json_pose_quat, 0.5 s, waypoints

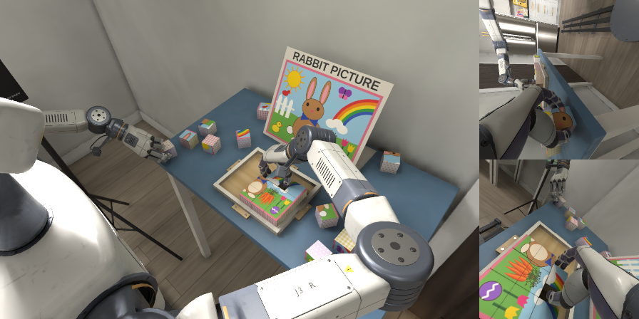R 553 -22 900, 1 0 -100, -1 100 0, 52, tips 15 13 124, 24 80 126, 6 80 125, -10 42 57, -22 41 52. L 412 356 878, 69 -11 -72, 15 99 0, 43, tips 15 -16 124, 24 -74 125, 6 -74 125, -10 -40 66, -21 -39 60. Base. Camera 127 -376 1588, 44 52 -73, 69 -72 -10
{"right": {"position": [0.553, -0.022, 0.900], "rotation": [0.003, -0.006, 1.000, -0.002], "gripper": 0.052, "thumb": [0.015, 0.013, 0.124], "index": [0.024, 0.080, 0.126], "middle": [0.006, 0.080, 0.125], "ring": [-0.010, 0.042, 0.057], "little": [-0.022, 0.041, 0.052]}, "left": {"position": [0.412, 0.356, 0.878], "rotation": [0.374, 0.072, 0.924, -0.028], "gripper": 0.043, "thumb": [0.015, -0.016, 0.124], "index": [0.024, -0.074, 0.125], "middle": [0.006, -0.074, 0.125], "ring": [-0.010, -0.040, 0.066], "little": [-0.021, -0.039, 0.060]}, "base": [0.000, 0.000, 0.000]}

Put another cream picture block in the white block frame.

{"right": {"position": [0.554, -0.022, 0.901], "rotation": [0.003, -0.007, 0.999, -0.034], "gripper": 0.054, "thumb": [0.015, 0.012, 0.124], "index": [0.024, 0.082, 0.126], "middle": [0.006, 0.082, 0.125], "ring": [-0.010, 0.041, 0.063], "little": [-0.022, 0.040, 0.057]}, "left": {"rotation": [0.374, 0.067, 0.925, -0.026], "gripper": 0.025, "thumb": [0.016, -0.038, 0.120], "index": [0.022, -0.064, 0.123], "middle": [0.006, -0.063, 0.122], "ring": [-0.010, -0.040, 0.061], "little": [-0.020, -0.040, 0.055]}}
